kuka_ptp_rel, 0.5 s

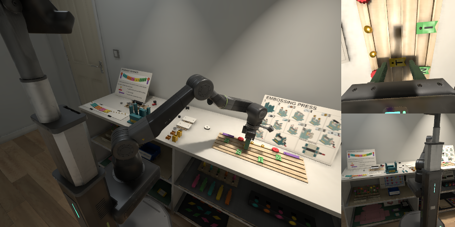R joints 39 64 43 0 73 48, 556 -495 39, 0 0 -100, -100 -5 0, 57. Torso joints 401. Base. Camera -310 -474 654, 75 45 -49, 52 -85 1

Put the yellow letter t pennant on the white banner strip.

PTP_REL {A1 0.01, A2 0.91, A3 -0.07, A4 0.04, A5 -0.58, A6 0.45}
GRIP(17.0)
